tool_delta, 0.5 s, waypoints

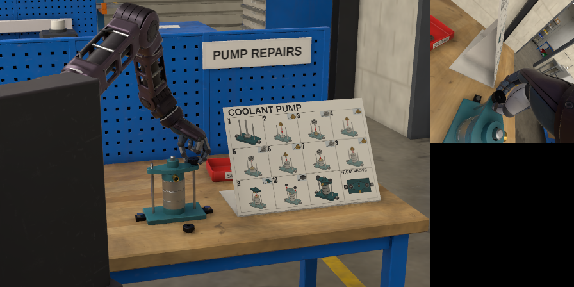R -59 556 1658, 0 100 1, 100 0 -2, 23, tips 12 21 104, 20 56 106, 5 56 105, -9 36 47, -18 35 43. Base. Camera 712, 0 30 96, 100 0 0

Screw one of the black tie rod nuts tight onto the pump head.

R500500500500499514508t499495500i500504500m500504500r500499501l500500500 B500500500
